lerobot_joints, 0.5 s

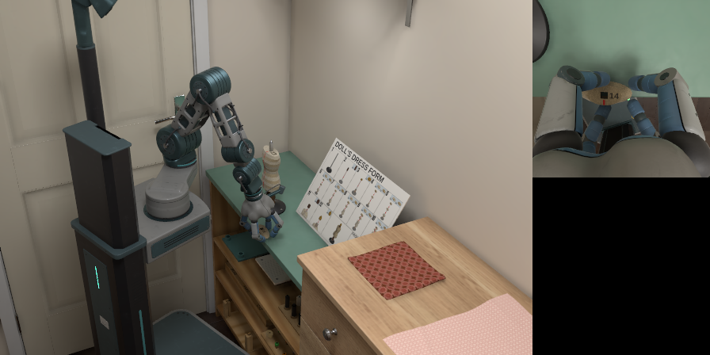R joints -35 117 26 136 -12 11 76, 307 -189 20, 22 -8 -97, -88 -44 -17, 44, tips 0 -36 157, 28 0 155, 0 27 155, -38 0 157. Torso joints 561. Base. Camera -999 -1467 1300, 62 60 -50, 70 -71 0
{"j1.pos": -35.4, "j2.pos": 117.3, "j3.pos": 25.5, "j4.pos": 136.2, "j5.pos": -12.3, "j6.pos": 11.4, "j7.pos": 75.6, "grip.pos": 28, "thumb_x.pos": 0.0, "thumb_y.pos": -36.2, "thumb_z.pos": 157.2, "index_x.pos": 27.8, "index_y.pos": 0.0, "index_z.pos": 155.1, "middle_x.pos": 0.0, "middle_y.pos": 27.3, "middle_z.pos": 154.8, "ring_x.pos": -37.8, "ring_y.pos": 0.0, "ring_z.pos": 157.2, "t1.pos": 560.7, "forward.pos": 0.0, "left.pos": 0.0, "turn_left.pos": 0.0}

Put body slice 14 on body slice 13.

{"j1.pos": -35.3, "j2.pos": 116.0, "j3.pos": 24.1, "j4.pos": 135.7, "j5.pos": -12.2, "j6.pos": 13.1, "j7.pos": 77.0, "grip.pos": 19, "thumb_x.pos": 0.0, "thumb_y.pos": -29.8, "thumb_z.pos": 155.5, "index_x.pos": 26.9, "index_y.pos": 0.0, "index_z.pos": 154.9, "middle_x.pos": 0.0, "middle_y.pos": 27.3, "middle_z.pos": 154.7, "ring_x.pos": -27.6, "ring_y.pos": -1.0, "ring_z.pos": 154.1, "t1.pos": 560.8, "forward.pos": 0.0, "left.pos": 0.0, "turn_left.pos": 0.0}
